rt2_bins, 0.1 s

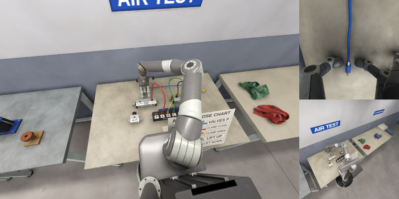R 677 90 3, 0 0 -100, -100 1 0, 27, tips 0 -26 157, 30 125 157, 0 24 159, -30 121 160. Base. Camera 8 145 849, 54 -9 -84, -16 -99 0

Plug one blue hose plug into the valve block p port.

0 128 128 128 128 128 128 208 128 128 128 128 128 128 128 128 128 128 128 128 128 128 128
